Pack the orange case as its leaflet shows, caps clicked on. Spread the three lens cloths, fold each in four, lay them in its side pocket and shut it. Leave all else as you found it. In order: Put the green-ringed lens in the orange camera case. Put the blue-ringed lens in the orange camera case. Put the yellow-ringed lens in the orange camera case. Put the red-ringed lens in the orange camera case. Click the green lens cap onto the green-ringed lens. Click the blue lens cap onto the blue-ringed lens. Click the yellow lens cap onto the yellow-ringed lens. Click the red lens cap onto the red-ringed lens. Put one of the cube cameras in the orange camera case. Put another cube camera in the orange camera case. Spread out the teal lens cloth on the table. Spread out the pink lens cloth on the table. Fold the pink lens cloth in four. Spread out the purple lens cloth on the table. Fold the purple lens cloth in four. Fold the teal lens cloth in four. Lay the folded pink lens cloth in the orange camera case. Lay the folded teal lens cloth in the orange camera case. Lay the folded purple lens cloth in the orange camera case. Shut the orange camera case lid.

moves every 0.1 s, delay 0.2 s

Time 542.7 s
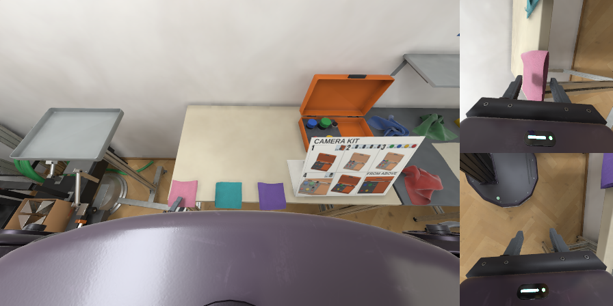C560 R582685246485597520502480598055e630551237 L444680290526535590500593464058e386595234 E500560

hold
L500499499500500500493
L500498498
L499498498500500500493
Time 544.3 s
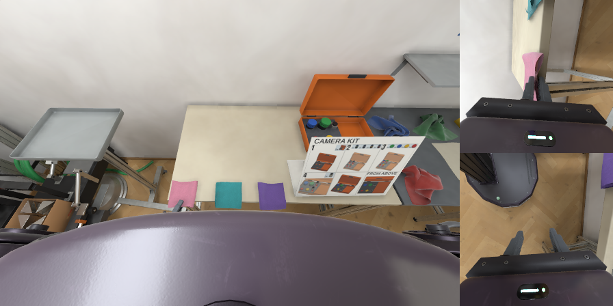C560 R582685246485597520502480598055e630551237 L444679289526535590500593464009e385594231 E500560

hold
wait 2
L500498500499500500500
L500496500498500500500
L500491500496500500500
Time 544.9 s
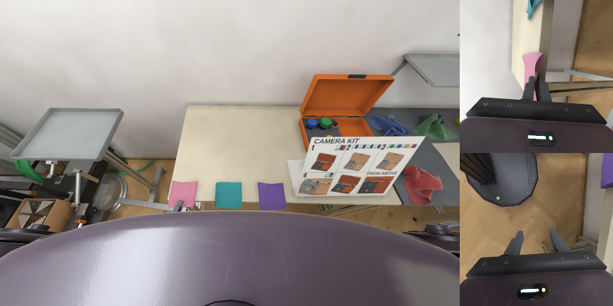C560 R582685246485597520502480598055e630551237 L444679289526536590500593463009e385594231 E500560

L499487502494500500500
L499483504493501500500
L500479505491501500500
L501476507489500500500
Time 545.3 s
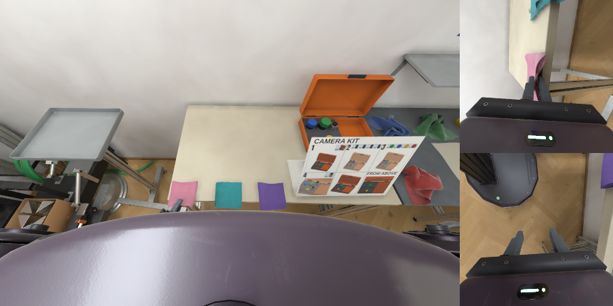C560 R582685246485597520502480598055e630551237 L444673290526543586499590456009e379587234 E500560

L501475510488500500500
L502476512488500500500
L503476513488500500500
L505476514488500499500
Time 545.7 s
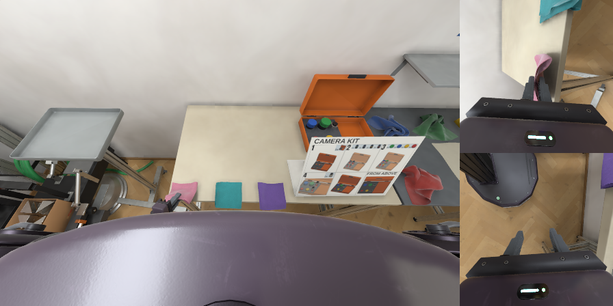C560 R583685246485597520502480598055e630551237 L444663294525558577499580440009e372573237 E500560

L507477514488500499500
L509477515489501500500
L511478515490501500500
L512479515490500500500
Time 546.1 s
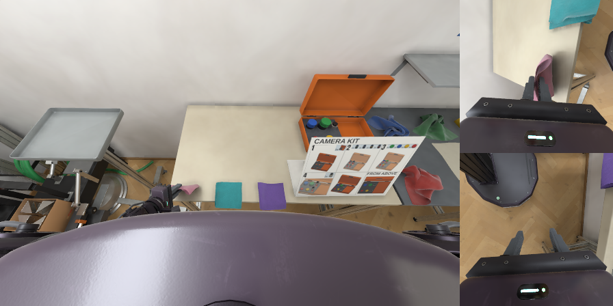C560 R583685246485597520502480598055e630551237 L448653301526571565499568427008e368560240 E500560

L513479515490500500500
L514481515490501500500
L515483514490500500500
L516485514491499500500
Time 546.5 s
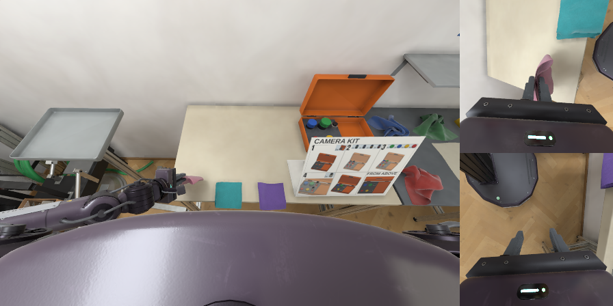C560 R582685246485597520502480598055e630551237 L454643308526580554499556417008e368556244 E500560

L517487514493498500500
L519490515495495500500
L521491515498493500500
L523493516499493500500e527531540
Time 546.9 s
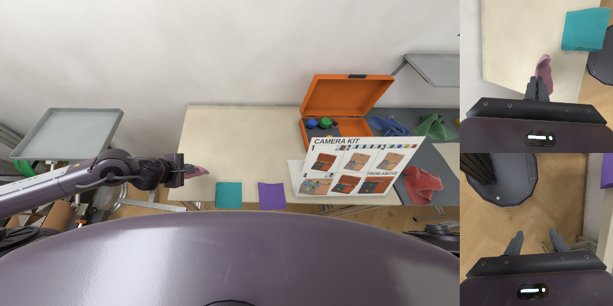C560 R583685246485597520502480598055e630551237 L462637316524585547503548412003e373569255 E500560

L525495516499493500500e533528542
L526496516499492500500e537524543
L526496515499492500500e538512545
L526496515499493500500e536499545
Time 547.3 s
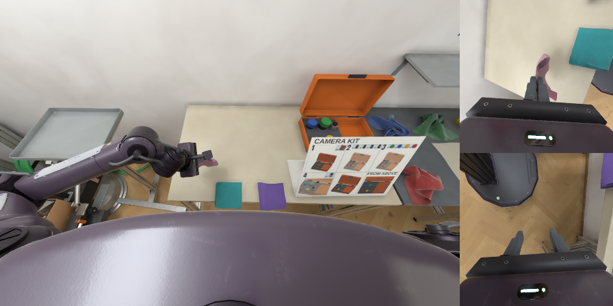C560 R582685246485597520502480598055e630551237 L473635323519585549513547413003e386582273 E500560

L525496516499493500500e536491543
L525496516499492500500e536486540
L525496515499492500500e536479538
L525496515499493500500e535474534
